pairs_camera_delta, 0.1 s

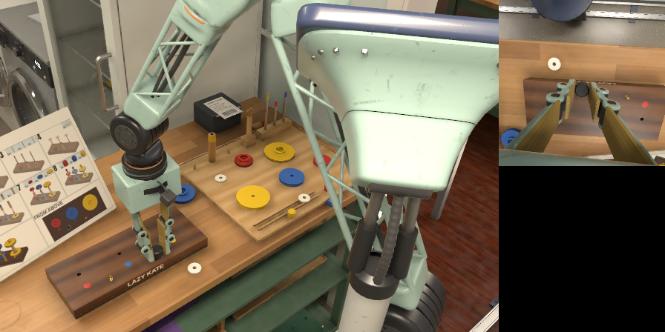R -215 187 1235, -2 78 63, -82 35 -46, 28. Base. Camera 1012, 4 -79 -62

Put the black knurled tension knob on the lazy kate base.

position x=-46 y=+20 z=-28 rotation rx=-0.7 ry=-3.9 rz=-1.6 grip=-27
